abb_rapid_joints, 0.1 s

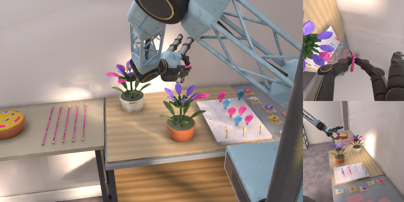R joints -80 49 -47 113 -59 45 127, 685 245 352, 69 -64 -34, 37 -9 92, 3, tips 0 -15 176, 30 117 164, 0 12 178, -30 122 159. Torso joints 598. Camera -433 467 864, 86 -6 -51, -9 -100 -3
MoveAbsJ [-80.0,48.8,-46.7,112.6,-58.9,44.5,127.0], vmax, fine, tool0;
g_MoveTo 3.5;
Set_thumb [0.0,-15.3,175.9];
Set_index [30.3,116.6,163.9];
Set_middle [0.0,11.5,178.2];
Set_ring [-30.3,122.2,159.3];
Set_torso [597.6];

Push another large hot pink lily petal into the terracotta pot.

MoveAbsJ [-88.9,52.0,-49.8,117.5,-61.9,43.1,140.7], vmax, fine, tool0;
g_MoveTo 0.8;
Set_thumb [0.0,-14.9,176.0];
Set_index [30.3,121.8,158.6];
Set_middle [0.0,10.3,177.9];
Set_ring [-30.3,122.4,159.3];
